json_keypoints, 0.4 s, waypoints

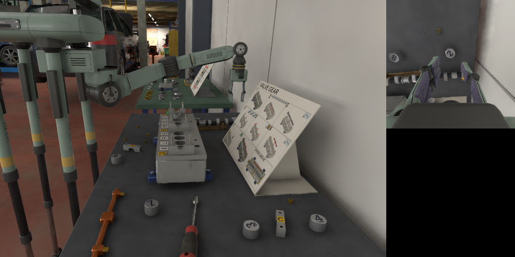R 853 178 135, 0 0 -100, 100 -8 0, 47. Base. Camera 501 -1106 418, 9 94 -33, 100 -9 2
{"arm": {"points": [853.1, 178.0, 254.5, 819.9, 180.8, 134.4, 886.8, 175.4, 134.6]}, "base": [0.0, 0.0, 0.000]}

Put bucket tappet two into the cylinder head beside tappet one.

{"arm": {"points": [851.6, 177.8, 187.8, 816.1, 178.1, 67.8, 887.5, 177.7, 67.9]}, "base": [0.1, 0.1, 0.000]}
